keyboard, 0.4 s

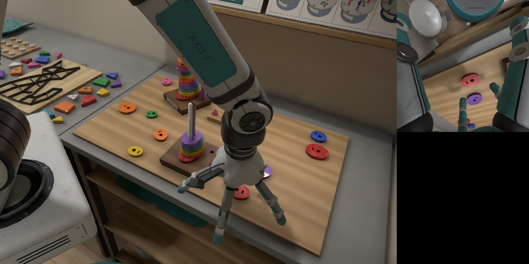R 92 506 383, 3 100 7, 34 -7 94, 158, tips 0 -118 127, 109 -36 131, 42 58 147, -42 58 147, -109 -36 131. Base. Camera 570, 2 65 76, 100 -3 0

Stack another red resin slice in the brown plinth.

> a4 f14 s2 i1 e8 x1
